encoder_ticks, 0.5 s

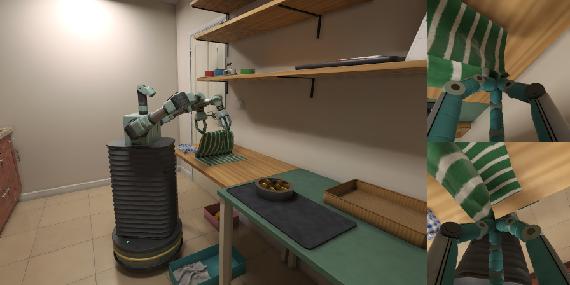R joints 122 13 -97 97 -97 101 -17, 451 14 240, 11 5 -99, -37 -92 -9, 3, tips 0 -13 142, 7 -1 145, -7 -2 145. L joints 113 36 -96 82 -121 103 107, 631 232 241, 37 1 -93, -6 100 -2, 2, tips 0 6 146, 10 -6 141, -6 -8 146. Torso joints 260. Base. Camera 632 -1552 546, -6 97 -24, 100 7 1
3435,2196,945,3149,950,3192,1854,3,0,-13,142,7,-1,145,-7,-2,145,3335,2456,955,2978,675,3216,3268,2,0,6,146,10,-6,141,-6,-8,146,260,0,0,2048

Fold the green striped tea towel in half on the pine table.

3468,2263,934,3170,944,3187,1629,17,0,-1,135,-22,-13,123,20,-11,123,3381,2539,984,3159,650,3282,3468,15,0,-16,131,-6,3,131,21,12,122,261,0,0,2048
